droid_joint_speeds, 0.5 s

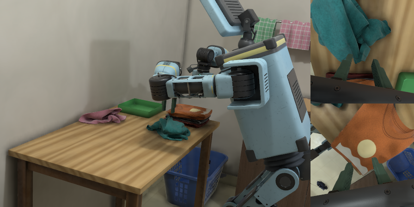R joints 104 62 -73 136 91 -98 8, 361 -252 960, 1 1 -100, 90 -43 1, 43. L joints 103 2 -81 86 -103 97 159, 460 -62 901, -1 1 -100, 97 -22 -1, 43. Torso joints 416. Base. Camera -240 1806 1461, 37 -89 -26, -91 -40 8

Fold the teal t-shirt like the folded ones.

[-0.01, 0.02, 0.00, 0.00, 0.01, 0.00, -0.02, 0.61, -0.02, -0.01, -0.01, -0.02, -0.02, -0.02, -0.01, 0.61, 0.000, 0.000, 0.000, 0.000]
